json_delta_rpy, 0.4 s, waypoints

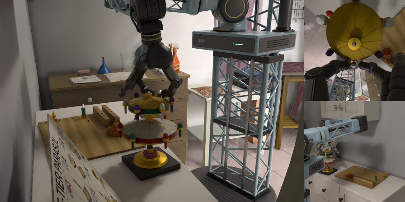R 632 188 1015, -18 -7 -98, 42 -91 -1, 23, tips 0 -25 158, 30 118 163, 0 21 160, -30 118 163. Base. Camera 1204 899 1283, -58 -76 -30, -79 61 -2

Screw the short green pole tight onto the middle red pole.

{"arm": {"position": {"x": 0.6, "y": -9.2, "z": 22.7}, "rotation": {"roll": 2.4, "pitch": -4.9, "yaw": 1.9}, "grip": 0.20, "thumb": {"thumb_x": 0.0, "thumb_y": -3.5, "thumb_z": -0.1}, "index": {"index_x": 0.0, "index_y": 6.3, "index_z": -6.3}, "middle": {"middle_x": 0.0, "middle_y": 4.4, "middle_z": 0.0}, "ring": {"ring_x": 0.0, "ring_y": 8.3, "ring_z": -7.4}}}
